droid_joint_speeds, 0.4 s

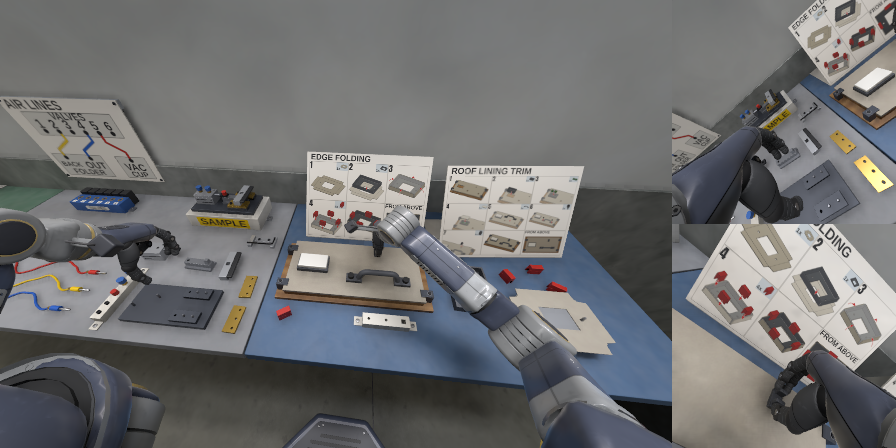R joints 20 56 -66 84 24 -81 48, 587 -64 59, 0 -1 -100, 100 1 0, 18, tips 15 30 124, 24 62 125, 7 64 126, -10 42 56, -22 42 51. L joints 103 70 -61 115 79 -87 3, 362 429 200, 0 0 -100, -100 0 0, 61, tips 15 -9 124, 24 -84 125, 7 -84 125, -10 -41 66, -21 -39 59. Torso joints 592. Base. Head 7 43. Camera 115 12 596, 72 9 -68, 12 -99 0

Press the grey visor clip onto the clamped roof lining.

[0.00, -0.02, -0.01, -0.01, -0.01, 0.02, 0.00, 0.97, 0.000, 0.000, 0.000, 0.000, 0.000, 0.000, 0.000, 0.000, 0.000, 0.000, 0.000, 0.000, 0.000, 0.000, 0.000, 0.00, 0.00, 0.00, 0.00, 0.00, 0.00, 0.00, 0.37, 0.000, 0.000, 0.000, 0.000, 0.000, 0.000, 0.000, 0.000, 0.000, 0.000, 0.000, 0.000, 0.000, 0.000, 0.000, 0.000, 0.000, 0.000, 0.000, 0.00, 0.00]
